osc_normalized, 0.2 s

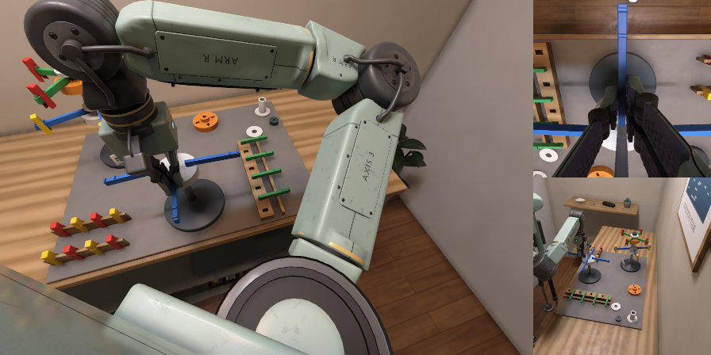R 395 270 203, -1 -2 -100, -58 82 -1, 7. Base. Camera 225 24 538, 56 19 -81, 33 -95 0

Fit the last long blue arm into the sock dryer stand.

[-0.001, 0.000, -0.032, 0.000, 0.000, 0.000, 1.00, 0.000, 0.000, 0.000]
